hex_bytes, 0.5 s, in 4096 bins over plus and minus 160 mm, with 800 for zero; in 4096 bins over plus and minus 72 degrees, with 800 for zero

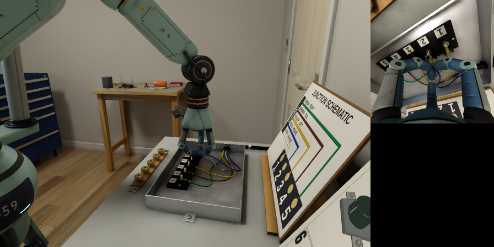R 32 309 636, 0 100 0, 96 0 29, 3, tips 0 -10 132, 11 6 132, -6 2 132. Base. Camera 343, -1 31 95, 100 3 0

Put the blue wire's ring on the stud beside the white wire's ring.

7FC7F988C800800800FFF800800800800800800800800800800800800
